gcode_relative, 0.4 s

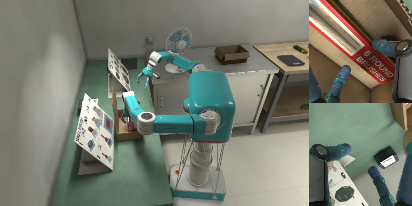R 468 -222 191, 47 20 -86, 79 33 51, 40, tips 0 -27 123, 92 0 112, 0 26 123, -92 0 112. L 518 58 58, 6 -7 -100, -97 -23 -5, 49, tips 0 31 123, 96 0 109, 0 -31 123, -96 0 109. Base. Camera 221 1138 1045, 9 -79 -60, -99 -10 -2

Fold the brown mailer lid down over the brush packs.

T1 G91 G1 X0.6 Y1.1 Z0.0 A0.0 B0.1 C0.5 S40.2
T2 G91 G1 X3.0 Y0.9 Z79.1 A3.2 B-0.9 C2.0 S28.8
T2 M100 (thumb) 0.0 -8.8 -0.1
T2 M100 (middle) 0.0 9.1 0.1
